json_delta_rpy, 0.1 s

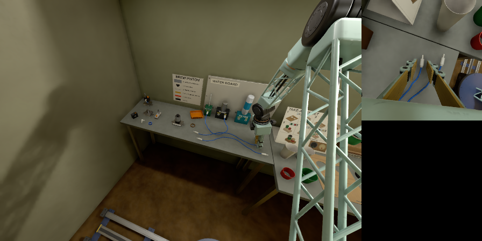R 803 -111 788, 6 -28 -96, -98 -19 0, 36. Base. Camera 58 237 1588, 68 23 -69, 32 -95 0

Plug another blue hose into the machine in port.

{"arm": {"grip": 0.00}}
